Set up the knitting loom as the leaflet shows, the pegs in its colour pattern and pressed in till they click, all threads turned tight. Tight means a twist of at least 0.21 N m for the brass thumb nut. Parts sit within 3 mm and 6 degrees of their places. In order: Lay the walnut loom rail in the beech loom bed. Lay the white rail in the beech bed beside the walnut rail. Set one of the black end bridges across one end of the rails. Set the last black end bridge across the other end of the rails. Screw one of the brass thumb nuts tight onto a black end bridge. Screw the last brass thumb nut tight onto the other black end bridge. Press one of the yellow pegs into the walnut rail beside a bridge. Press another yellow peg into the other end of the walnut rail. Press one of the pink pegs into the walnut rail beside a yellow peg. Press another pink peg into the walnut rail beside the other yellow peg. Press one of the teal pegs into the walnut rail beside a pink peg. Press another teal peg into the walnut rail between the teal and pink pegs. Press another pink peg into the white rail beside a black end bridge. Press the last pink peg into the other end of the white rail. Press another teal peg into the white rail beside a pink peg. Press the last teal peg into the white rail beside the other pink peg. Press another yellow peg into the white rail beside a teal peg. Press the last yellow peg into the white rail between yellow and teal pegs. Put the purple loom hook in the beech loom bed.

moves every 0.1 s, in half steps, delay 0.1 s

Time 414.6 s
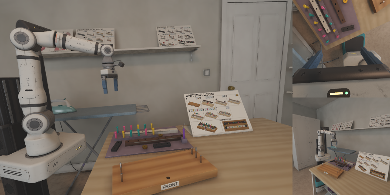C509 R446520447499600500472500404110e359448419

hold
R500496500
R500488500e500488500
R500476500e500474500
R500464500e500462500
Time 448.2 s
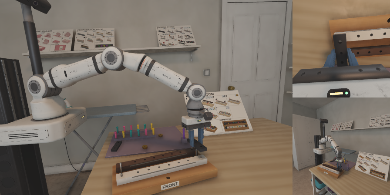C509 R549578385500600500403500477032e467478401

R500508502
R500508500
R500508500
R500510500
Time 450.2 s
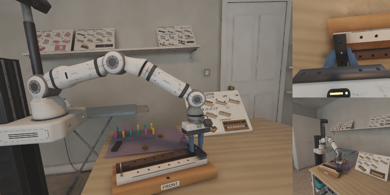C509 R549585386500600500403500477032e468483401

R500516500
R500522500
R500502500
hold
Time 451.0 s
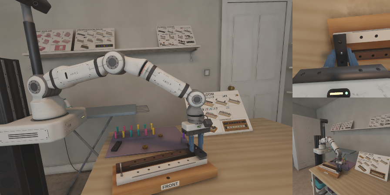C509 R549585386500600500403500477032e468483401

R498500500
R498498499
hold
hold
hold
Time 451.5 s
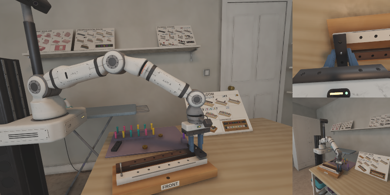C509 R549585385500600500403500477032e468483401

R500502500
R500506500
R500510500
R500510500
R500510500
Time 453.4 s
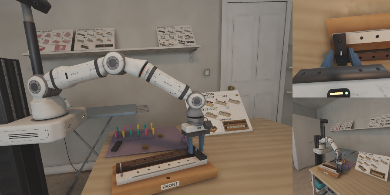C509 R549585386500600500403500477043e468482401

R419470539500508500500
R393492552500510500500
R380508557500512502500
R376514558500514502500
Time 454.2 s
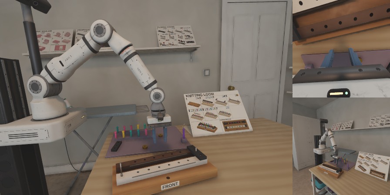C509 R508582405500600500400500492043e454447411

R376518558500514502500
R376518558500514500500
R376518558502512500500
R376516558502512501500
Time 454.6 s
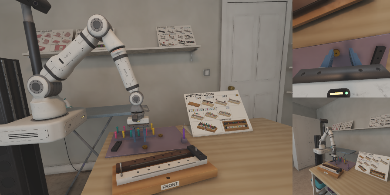C509 R482586417500600499400500502043e449439418

R382518555500512502500
R388522553500512502500
R410528543500510500500
R443534527500506500500
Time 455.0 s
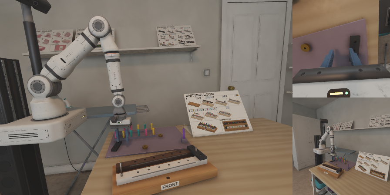C509 R457589429500600500401500510043e447438428

R472530513
R491516504
hold
hold
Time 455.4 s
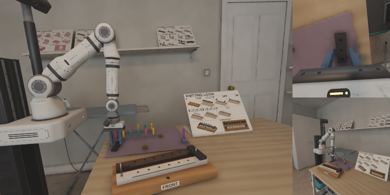C509 R449595433500600500401500513043e450443433

R500510498500502500500
R499522496
R500524498
R500520500
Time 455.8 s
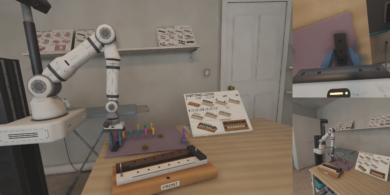C509 R449597432500600500401500514043e452445433

R500512500
hold
hold
R500500500500500500460
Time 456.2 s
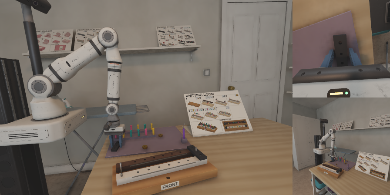C509 R449600432500600500401500514043e454448434

R500500500500500500460
R500500500500500500460
R498498500500500500463
hold
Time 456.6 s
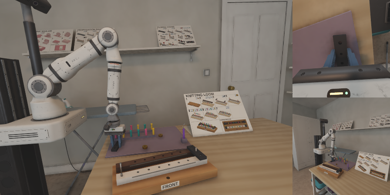C509 R449600432500600500401500514032e454448434

hold
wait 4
R504476491
R506454476500496500500
R516442442500492500500
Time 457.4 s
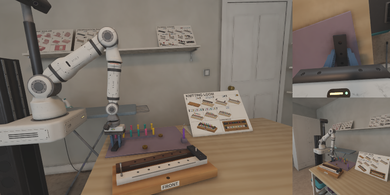C509 R449598432500600500401500514032e453446433

R525444411500486500500
R534450388500482502500
R536460380498480500500
R539464375500480500500
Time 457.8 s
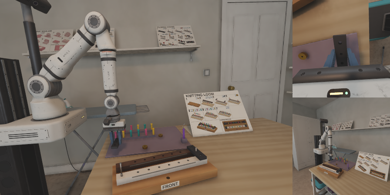C509 R454587415500600500400500504032e445435416

R540464372500480500500
R540464372500480500500
R537468375498480500500
R537472384498480500500
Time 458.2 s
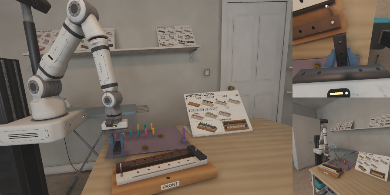C509 R462580389500600501401500490032e437431397

R533480395498482500500
R524500424498488500500
R514518455498494500500
R506518482
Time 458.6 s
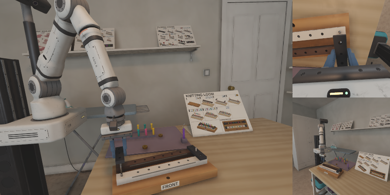C509 R468576368500600501402500478032e434432386

R501508496
hold
hold
hold
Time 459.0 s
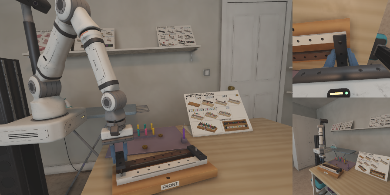C509 R469578366500600500403500477032e436434384

R500500500
R500502500
R500506500
R500508500
R500508500
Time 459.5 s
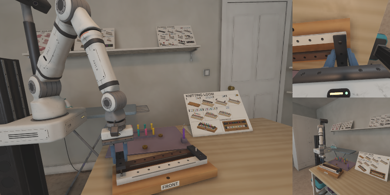C509 R469579366500600500403500477032e436435384

R500510500
R500510500
R500510500
R500510500
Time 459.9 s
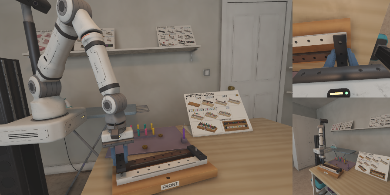C509 R469581366500600500403500477032e437436384

R500510500
R500510500
R500508500
R500506500
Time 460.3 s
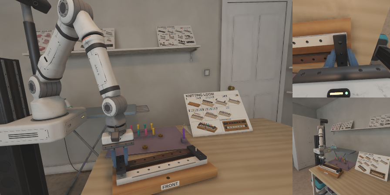C509 R469583366500600500403500477032e438438383

hold
hold
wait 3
R500502498
R500506498
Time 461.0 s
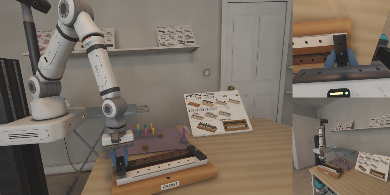C509 R469584366500600500403500477032e439439383

R500508500
R500510500
R500510500
R500510500
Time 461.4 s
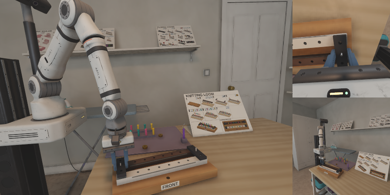C509 R469586366500600500403500477032e440440382

R500508500
R500508500
R500508500
hold
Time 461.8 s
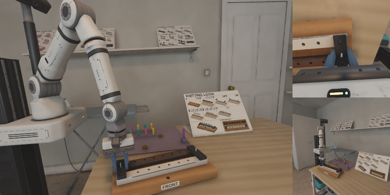C509 R469588366500600500403500477032e441442382

hold
R500500500500500500500
hold
hold
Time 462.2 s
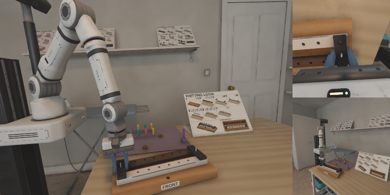C509 R469588366500600500403500477032e441442381

hold
R500500500500500500511
hold
hold
hold
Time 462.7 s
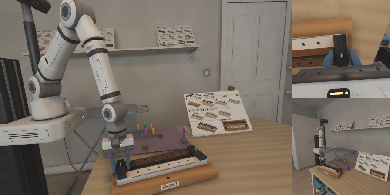C509 R469588366500600500403500477043e441442381

R500492500
R500470502500498500500
R503454512498488500500
R510454532498472500500
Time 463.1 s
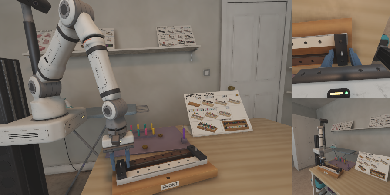C509 R469584366500600500403500476043e439440382

R519468553500454500500
R527486567500438500500
R529502575500430502500
R530510579500426502500
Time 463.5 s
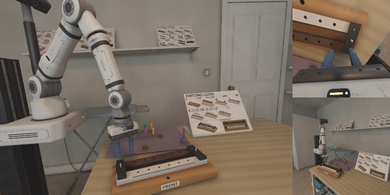C509 R473579377500600499418500443043e438434391

R533514580500426500500
R533514580502426500500
R531514581502428500500
R530514579500428500500
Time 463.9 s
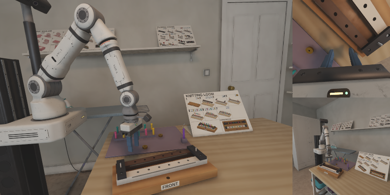C509 R480582394500600500459500409043e444437401

R530514579500426500500
R530514579500426500500
R530518579500428500500
R529526575502432500500
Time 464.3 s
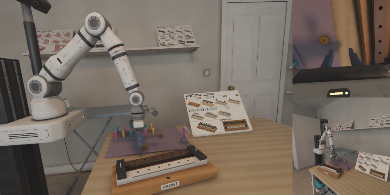C509 R487585411500600499512499401043e449440412

R524534564502444500500
R517538541500462500500
R510536522500478498500
hold
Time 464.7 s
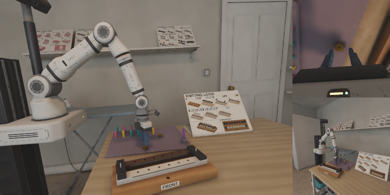C509 R491592422499600499546500411043e454446421

R500506502
hold
hold
R499510502
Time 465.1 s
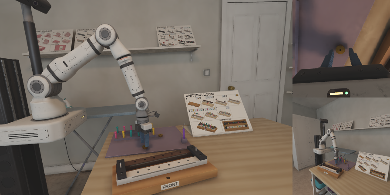C509 R491594423500600500548500412043e455449422

R497522503
R499526502
R500522500
R500514500
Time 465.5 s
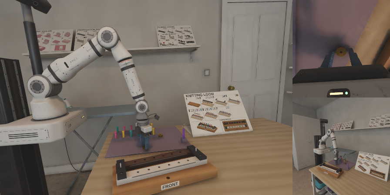C509 R491598423500600500548500412043e457451422

hold
hold
R498498500500500500460
R498498500500500502460
R500500500500500500460
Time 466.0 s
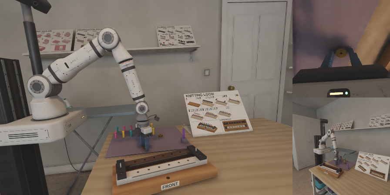C509 R491599423500600500548500412043e458453422

R500500500500500500500
hold
hold
R500500500500500500464
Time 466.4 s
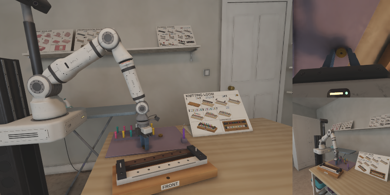C509 R491599423500600500548500412032e458453422

hold
hold
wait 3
R499478494500496500500
R495458487500488500500
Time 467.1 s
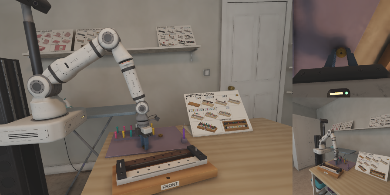C509 R491599423500600500548500412029e458453422

R487450466500470500500
R478458446500452500500
R474466428500440500500
R470470423500434500500
